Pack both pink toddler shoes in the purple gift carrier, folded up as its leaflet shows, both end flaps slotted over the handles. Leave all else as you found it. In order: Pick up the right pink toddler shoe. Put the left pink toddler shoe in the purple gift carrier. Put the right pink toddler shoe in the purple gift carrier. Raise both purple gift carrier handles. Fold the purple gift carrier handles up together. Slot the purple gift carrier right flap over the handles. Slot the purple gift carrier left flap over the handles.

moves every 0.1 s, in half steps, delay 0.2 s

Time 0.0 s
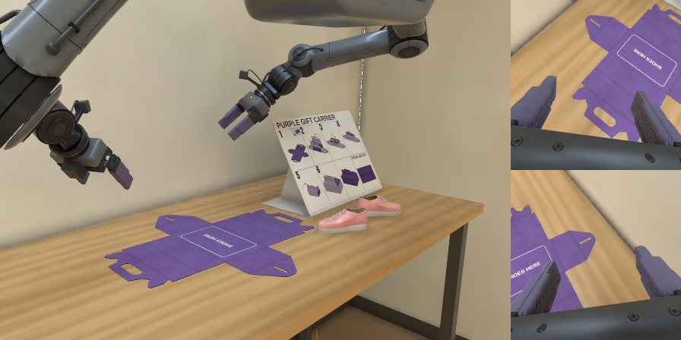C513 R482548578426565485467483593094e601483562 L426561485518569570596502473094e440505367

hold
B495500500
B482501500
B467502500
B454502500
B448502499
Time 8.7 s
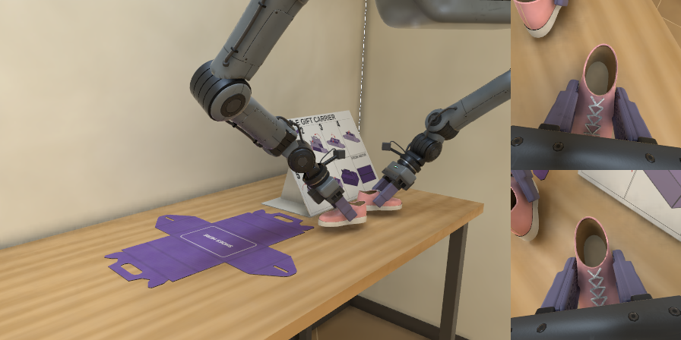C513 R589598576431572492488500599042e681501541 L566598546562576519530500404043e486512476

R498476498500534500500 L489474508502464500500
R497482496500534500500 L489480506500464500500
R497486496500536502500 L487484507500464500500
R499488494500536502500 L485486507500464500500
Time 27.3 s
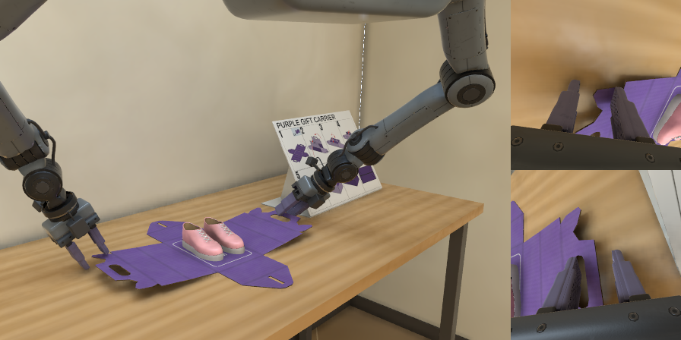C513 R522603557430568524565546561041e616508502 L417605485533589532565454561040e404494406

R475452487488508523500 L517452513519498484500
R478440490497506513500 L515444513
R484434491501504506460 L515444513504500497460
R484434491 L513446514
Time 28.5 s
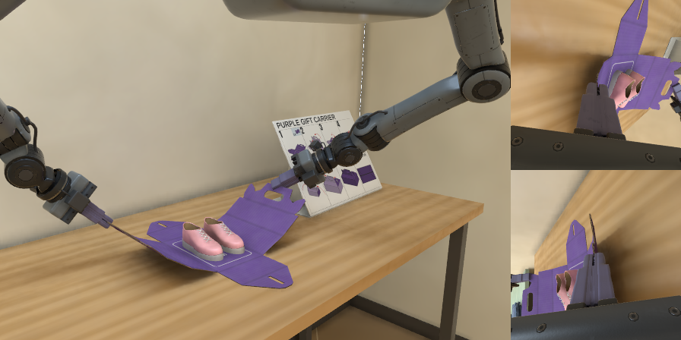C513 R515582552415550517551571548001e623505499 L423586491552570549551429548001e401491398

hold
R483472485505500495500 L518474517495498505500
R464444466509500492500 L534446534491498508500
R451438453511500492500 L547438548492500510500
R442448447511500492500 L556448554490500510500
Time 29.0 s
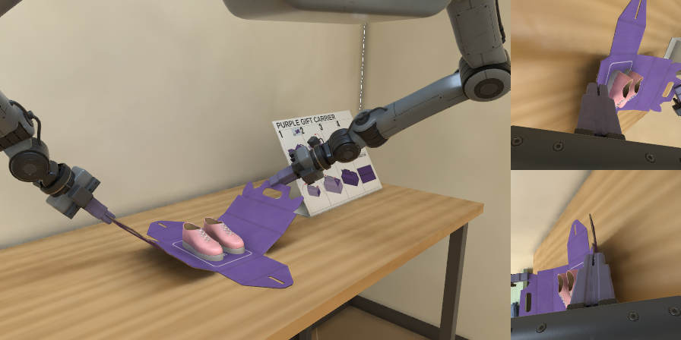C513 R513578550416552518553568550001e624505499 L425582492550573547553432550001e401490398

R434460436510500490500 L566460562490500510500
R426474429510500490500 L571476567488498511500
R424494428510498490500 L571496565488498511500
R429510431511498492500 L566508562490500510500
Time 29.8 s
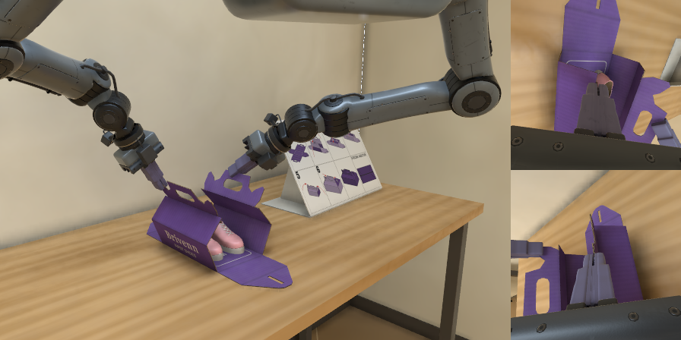C513 R487568526426562528563549560001e616513495 L450573517536587534563450559001e405492421

R474516473519498482500e459522482 L522534520486500513500
R484490481524498477500 L509506506486498513500
R484474483523500475500 L502494502486498513500
R485468485525500474540 L502494502484500513500
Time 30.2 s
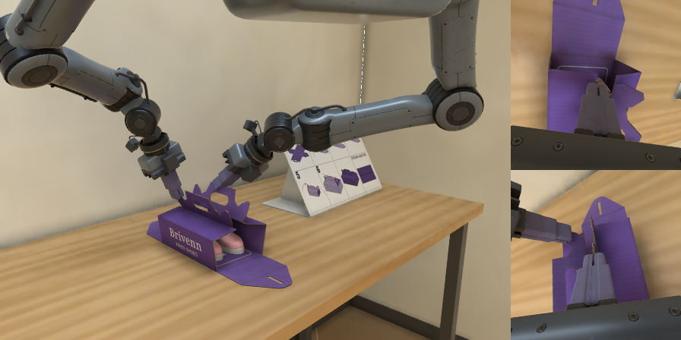C513 R480572519435567536569533565001e605519491 L456580523526593526568463564001e415495436

R485470485525500474540 L505496503483500516500
R487474486524498477540 L505498505483498516500
R494484491513498485540 L507498505483498516500
R499494496505500495540 L507498507483500516500
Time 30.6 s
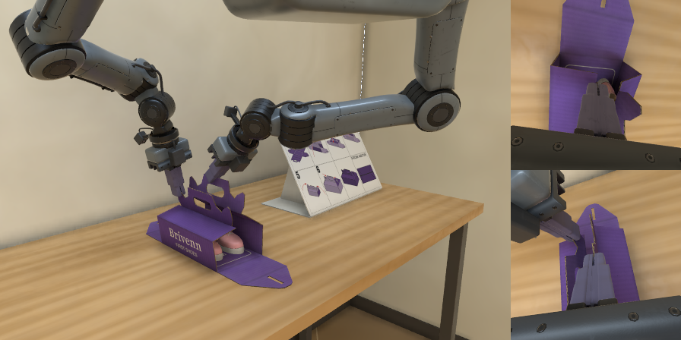C513 R476566516448571549573506568001e595520494 L457579523515598515571479567001e419492445

R502498500502500500540 L509498506483500516500
R500500500500500500532 L507498507484500513500
L505498503491500508500
L502500500
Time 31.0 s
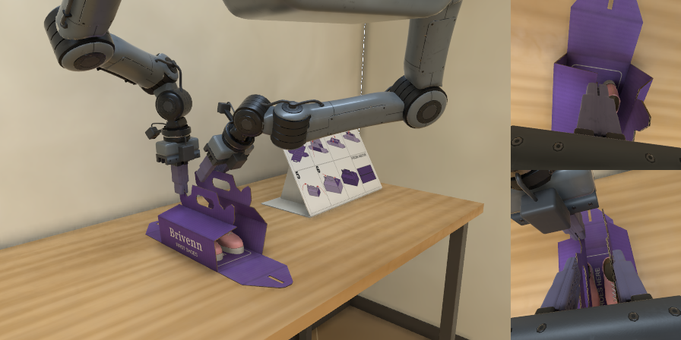C513 R476565515451571551572500569049e589519498 L458579525502600503573496569001e428489457

hold
hold
hold
hold
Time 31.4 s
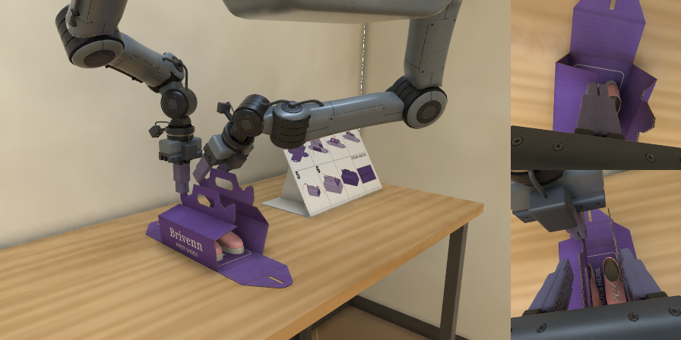C513 R476565515452571551573500569060e589519498 L459578525500600501573500569001e432488460

L500486498
L500470498500500498513e485480505
L498466498e481470508
L497470496e483472508
L500482498
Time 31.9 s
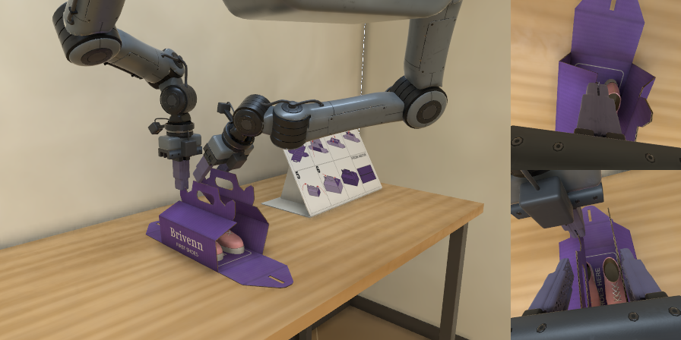C513 R476565515452571551573500569060e589519498 L458575524500600501573500569001e430486460

hold
L500500500498500500500
hold
R500500500 L500500500
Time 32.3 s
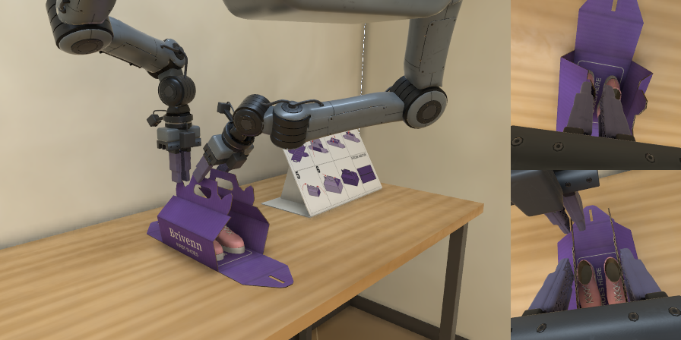C513 R476565515452571551573500569060e589519498 L458571524500600501573499569014e428482461

hold
hold
hold
R495502497498500498490 L483480518e497472513
R492504491495500495490 L464462532502502500500e488446521
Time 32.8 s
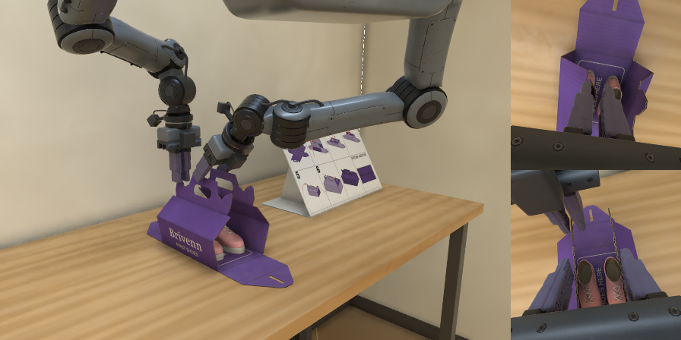C513 R476565515452571551573500569060e589519498 L458571524500600500573500569014e428482461

R488506492492500491490 L453472522508514498500e470456502
R491508494490500492500 L454498495512526498500e451484471
R494508493490500492490 L455510479514532497500e444498456
R500506498493500493490 L455508481514534497500
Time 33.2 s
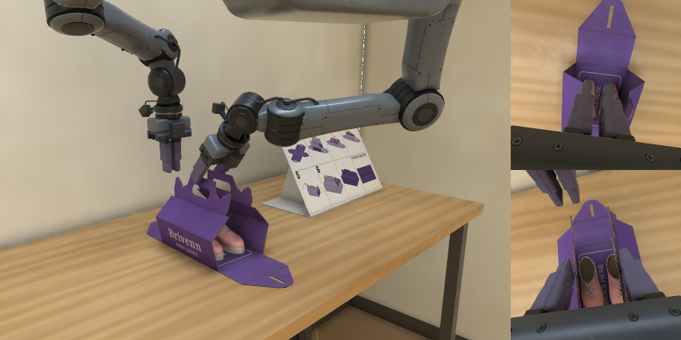C513 R474566514455575548573500569051e587520496 L450566528501600503577497563014e425474463

R500502502497500496490 L456508483514534497500
R500502500500500500490 L458510482516534497500
R500500500500500500490 L459510478516532497500e455504442
R500500500500500500490 L463510477514530499500e462504445
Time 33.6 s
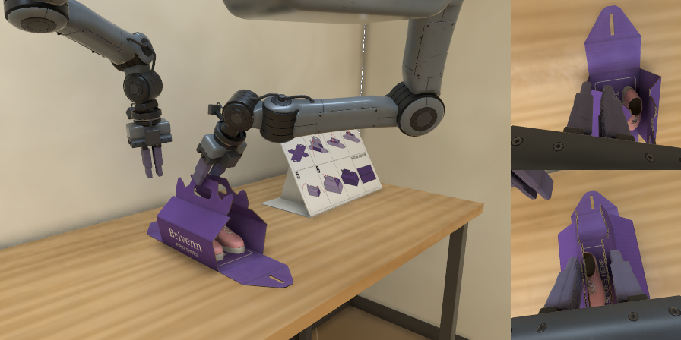C513 R474567514458579545573500569031e586522492 L441568524505599513591490541014e413473452

R500500500500500500490 L479508486508520500500e479502468
R500500500500500500490 L493502495e494502489
R500500502500500500491
R500500500500500500494
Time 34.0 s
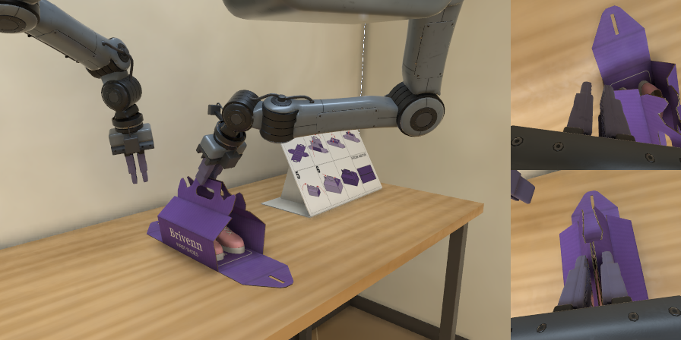C513 R474567513458579545573500569013e586522492 L434570520509598520597487523014e405474442

hold
hold
R500488498500486500500 L487506486506514499500
R501476494500472500500 L474514473512528498500
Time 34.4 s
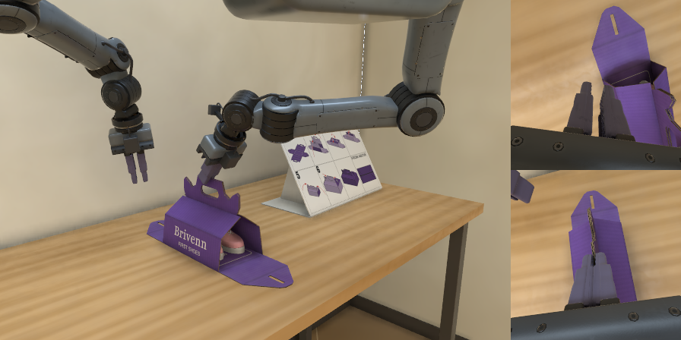C513 R474567514458579545573500569003e586522492 L434570520509598520596487523014e405474442

R502472491500466500500 L469518459514532497500
R505474493500466500500e526510458 L475518456514534497500
R505476493500468502500e516508468 L476520454516534497500
R503480493500468502500e506510468 L480522453516532497500
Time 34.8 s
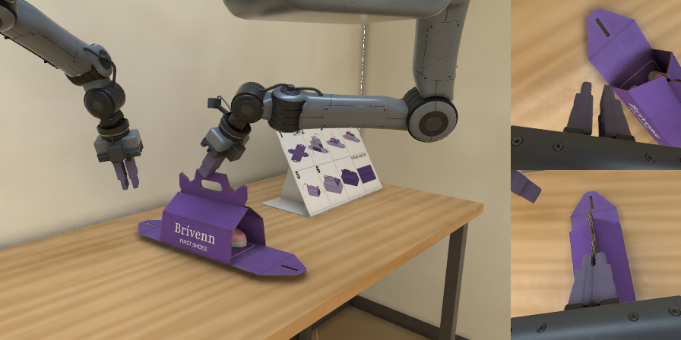C513 R474563512450579535557500582003e591524486 L429573514514596525599485502014e401474434

R502486491500466500500 L485524446514532497500
R504490491500466500500 L485522446514534497500
R505490493500466500500 L486526442514534497500
R507492493500466500500 L488526441514534497500
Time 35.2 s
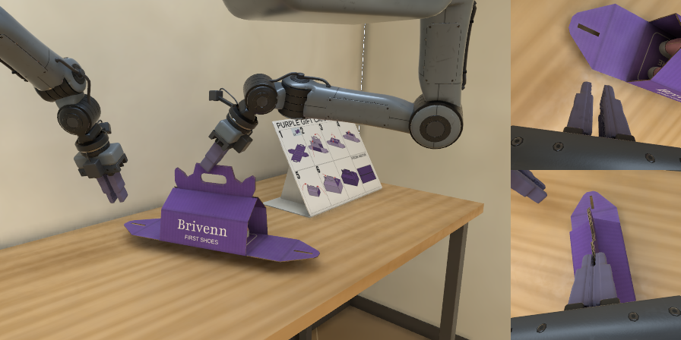C513 R475559510442579522535500594003e593526479 L425577503524592531596484475014e396474421

R504494491500466500500e477500507 L488524441514534497500
R505494493500466498500e477496517 L486524444516532497500
R505494493500466500500 L486524442516532497500
R507496493500466500500 L486526444514534497500
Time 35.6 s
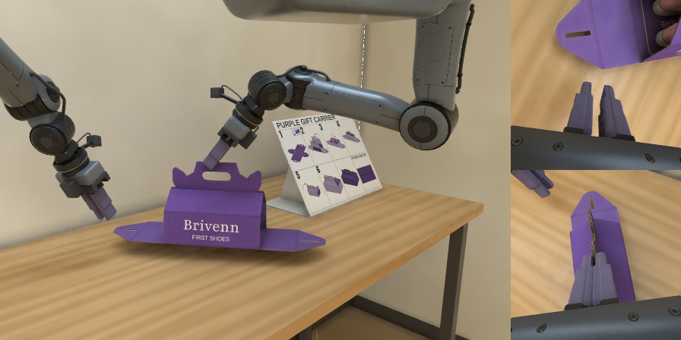C513 R476557509439579507510500599003e589527478 L422583490534588533585486450014e393473410

R509496492500468498500e492486551 L490532451514534497500
R507494493500468498500e499480564 L492538459514532497500
R507494493500466500500e502474567 L498548472514532497500
R509496494500466500500e503470565 L503556483514534497500
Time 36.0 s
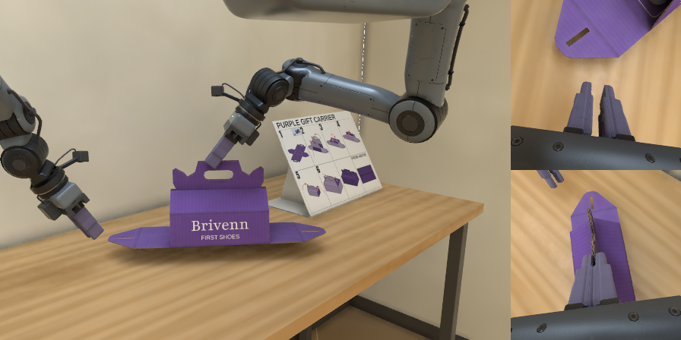C513 R478556507439579491485500599003e586525486 L420589478544584532570491429014e393474405

R509496494500466500500e500468561 L505562493514534497500
R509496494500468500500e497468554 L506562501514530499500
R505496497500482500500e497480533 L520540508508518500500
R504498499500494498500 L534516515502506500500
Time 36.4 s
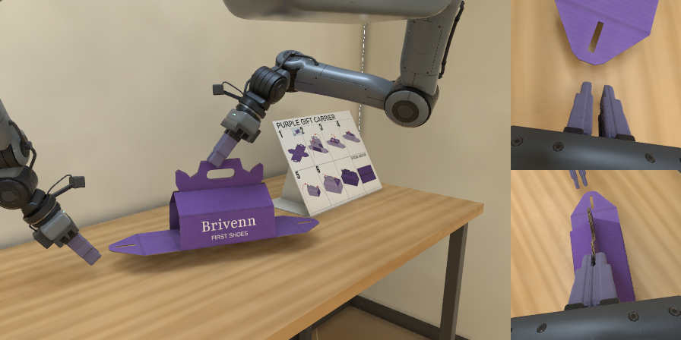C513 R479555505443579476460500592003e587519499 L420602475554579529549498413014e397481411

L541502520502500498500
R498502500 L539496521503500493500
R498518500e509496502 L530486514504500491500
R500534500e516492509 L516478509506500489500
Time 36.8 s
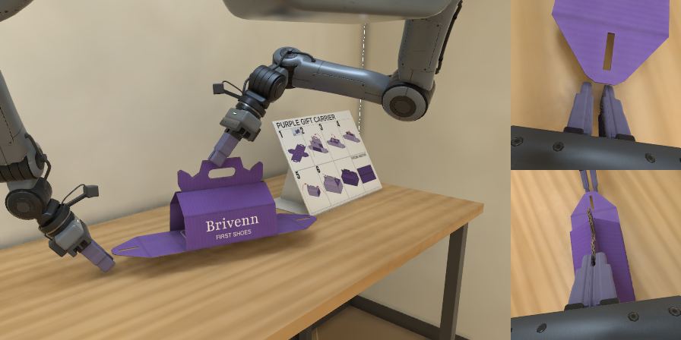C513 R480555505445579472455500589003e586516504 L427605479556577528545500411014e400486416

R498544498e519492510 L511472506506500489500
R500550500e516494507 L511468506504500491500
R500552502e510500498 L516462509
R500552502 L521458512
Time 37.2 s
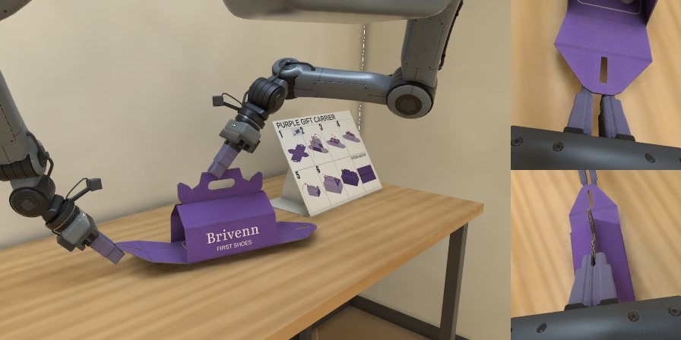C513 R480563504445579472455500589003e588515505 L432601480562572531544500410014e400486415

R502550500 L528456515
R502544498 L534458517
R502534498 L543462520
R502524498 L550468524
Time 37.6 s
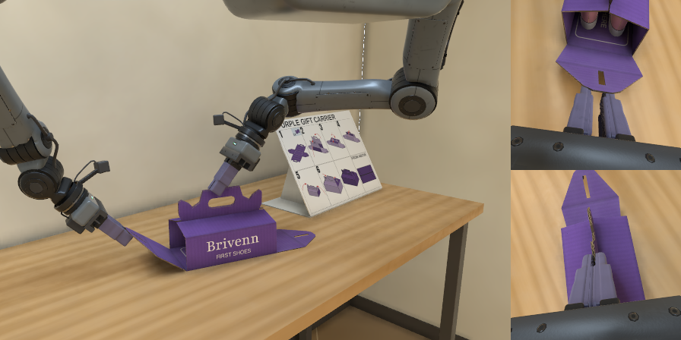C513 R480574505445579472455500589003e589515504 L437591483563571532545500410014e397481413

R502514498 L552478526
L552484526
L546492523
L536496517
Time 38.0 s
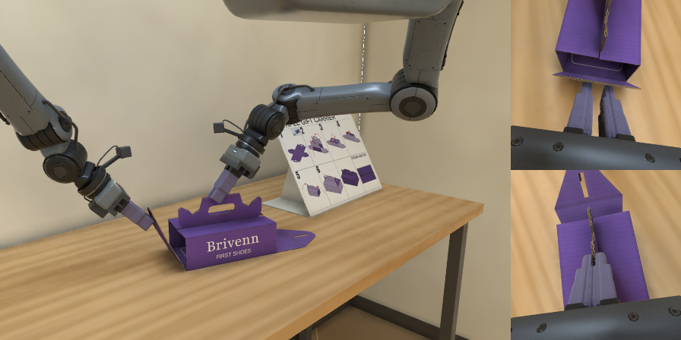C513 R480577505445579472455500589003e589516504 L447585489563571531545500410014e396479414

L520498510
L507500503
hold
hold
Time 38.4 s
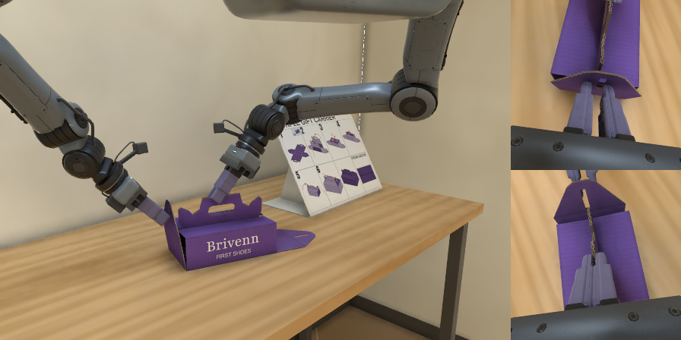C513 R480577505445579473455500589003e589516503 L454584492563571531545500410014e398481417

R503504495 L504500499
R504506491 L510500498
L515498501
L517498505499500504500
R502504498 L519500510496500509500
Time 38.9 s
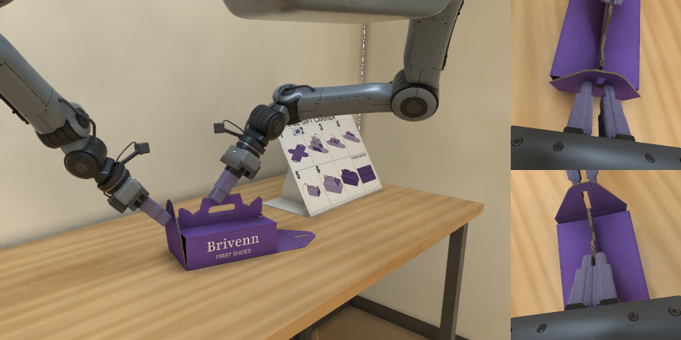C513 R480577504445579473455500589003e590516503 L455584492563571531545500410014e398481417

L521500512494500511500
L522504510494500511500
L518506509494500511500
L516508507494500511500
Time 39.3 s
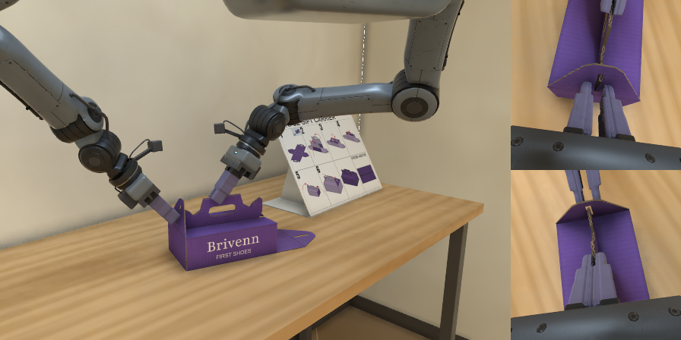C513 R480577504445579473455500589003e590516503 L459584494558576529545500411014e399481419

L511508506494500511500
L509506502494500511500
L506504501496500509500
hold
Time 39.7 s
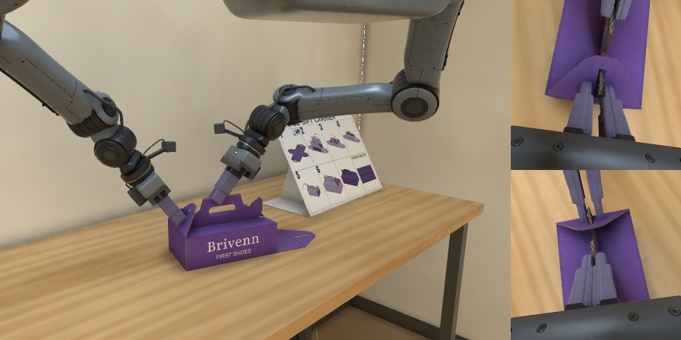C513 R480577504445579473455500589003e590516503 L462586495551582526545500411014e400481424

hold
hold
R502504498500500500511 L506476501503500493500
L513450503505500487500
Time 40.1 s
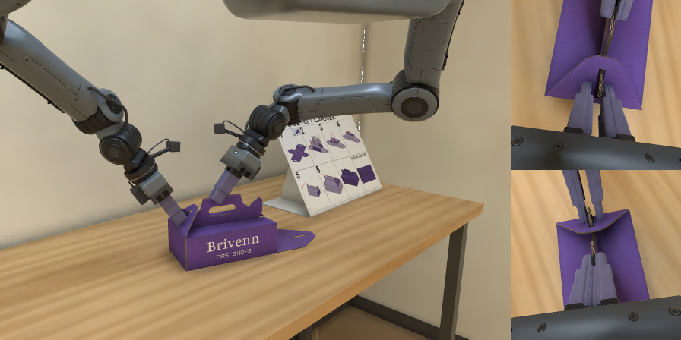C513 R480577504445579473455500589003e590516503 L462586496548584525545501411014e401481426

L520442510507500486500
R506502501 L534446517506500489504
R531486512 L552462526503500493500
R561472528 L564478534500500498506e517502543
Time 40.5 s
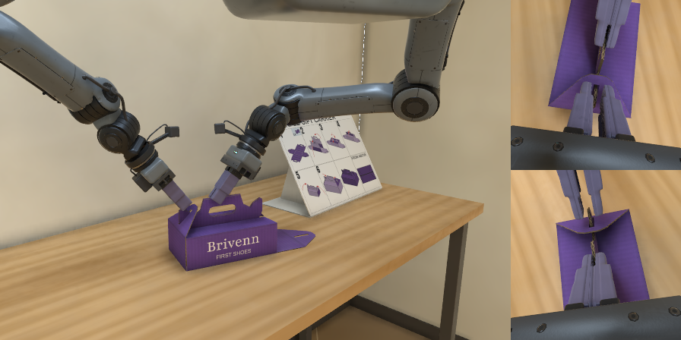C513 R480577504444578473455499589003e590516503 L466576497555579528545501411014e398479423

R580474541 L573486538
R585488546 L569488537498500502507
R587504543498500500500e567478500 L563496530
R589512545498500502500e564480495 L557506527500500502478
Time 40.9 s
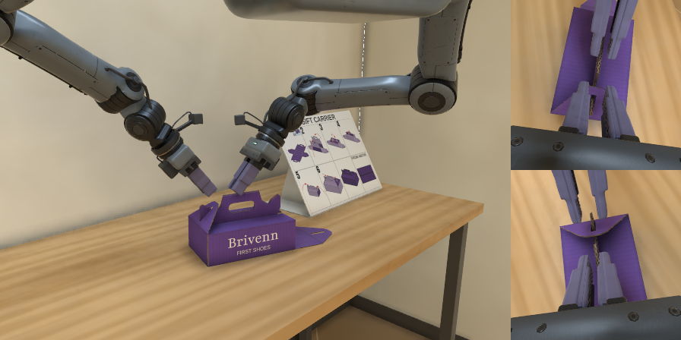C513 R494573511445579473455499589014e600513505 L480571504556578528545500411022e401479430

R591518545498500502500 L534526515
R591522546498500502500 L511538506
R587532545 L502528500
R584542542
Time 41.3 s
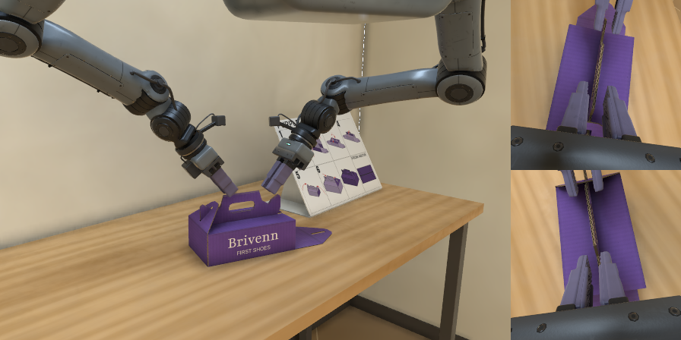C513 R514576521443578472455500590014e614507505 L490574509555579528545500411022e408483439

R578552539
R571562536e513470524
R566570533500500498500e505452546
R569574537502500498500e494454552
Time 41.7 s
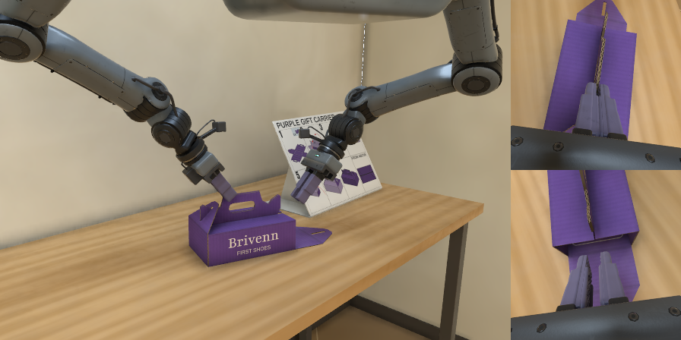C513 R531586530443577472455500589014e622502505 L490576509555578528545500411003e409485439

R568576535504500497500e483468544
R563570530e474482532
R539542519502500498500e479494519
R513514505
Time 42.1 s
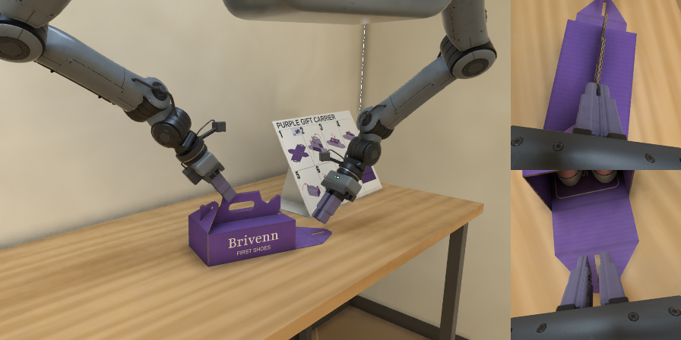C513 R546602537444578472455500589014e620494515 L490576509555578528545500411003e409485439

hold
hold
hold
hold
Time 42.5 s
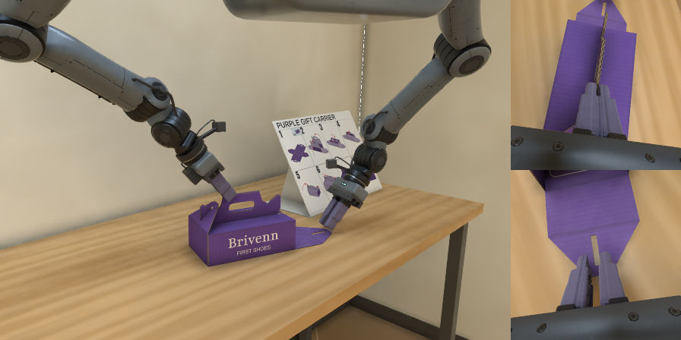C513 R550605539445579473455500589014e618493517 L490576509555578528545500411003e409485439

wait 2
R498502498
hold
R500500500
hold
R514498507
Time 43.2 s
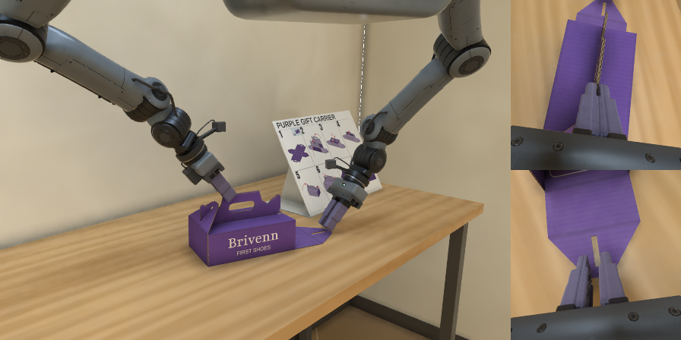C513 R549605538445579473455500589014e618493517 L490576509555578528545500411003e409485439

R539498521
R555500528 L500500500
R550500524 L500498500
R530502516 L500486500
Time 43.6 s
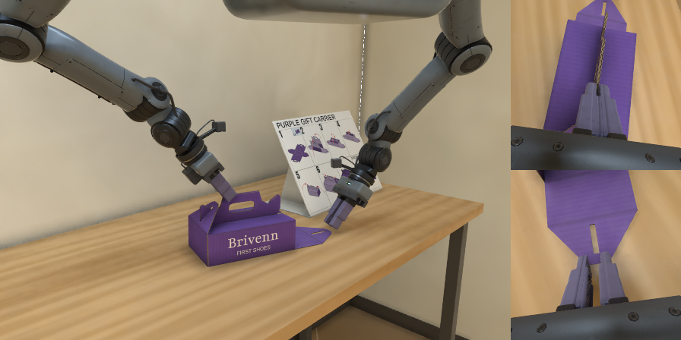C513 R555605541445579473455500589014e619492518 L490576509555578528545500411003e409485439

L498464500
R502500502 L498448502500500500500
L498444500
R500500500 L502458500
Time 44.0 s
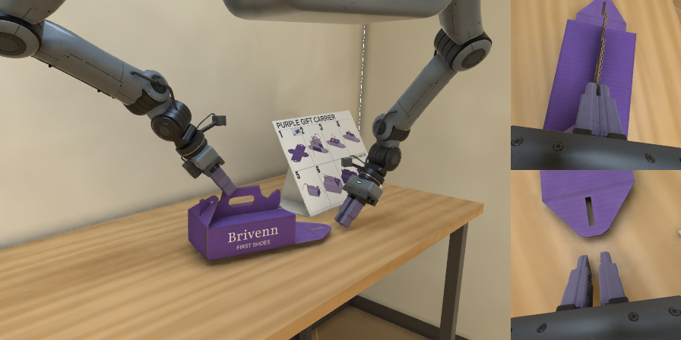C513 R560605544445579473455500589014e619490519 L490571509555579528545500411003e408483439

hold
L500496500
hold
hold
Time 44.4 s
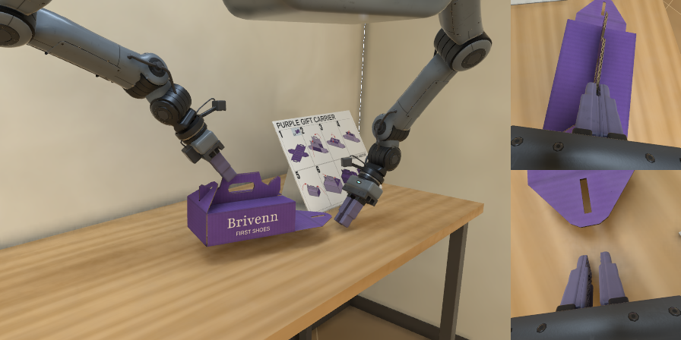C513 R560605544445579473455500589014e619490519 L490565509555579528545500411003e406479439

R482502491e497494505
R466502483e493494507
R457500478498500502500e491498508
R459496480495500507500e489500506 L500500500
R470486486494500509500e496496503 L500510500
